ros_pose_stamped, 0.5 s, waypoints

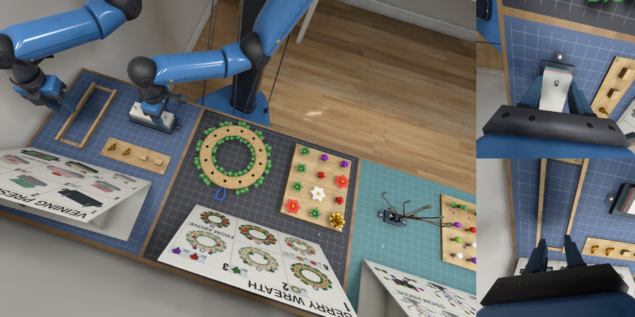R 604 -309 112, 0 0 -100, -54 84 1, 34. L 449 -70 53, 0 0 -100, 98 22 0, 50. Base. Camera 693 300 758, -33 -9 -94, -50 86 9
right_pose: {position: {x: 0.6036, y: -0.3092, z: 0.1124}, orientation: {x: 0.280, y: -0.960, z: -0.003, w: 0.001}}
right_gripper: {position: 0.0343}
left_pose: {position: {x: 0.4486, y: -0.0703, z: 0.0528}, orientation: {x: 0.625, y: 0.781, z: 0.000, w: 0.001}}
left_gripper: {position: 0.0497}
base: {forward: 0.0000, left: 0.0000, turn_left: 0.000}

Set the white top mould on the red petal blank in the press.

right_pose: {position: {x: 0.6037, y: -0.3092, z: 0.1124}, orientation: {x: 0.280, y: -0.960, z: -0.003, w: 0.001}}
left_pose: {position: {x: 0.4488, y: -0.0702, z: 0.0524}, orientation: {x: 0.625, y: 0.781, z: -0.001, w: 0.002}}
left_gripper: {position: 0.0597}
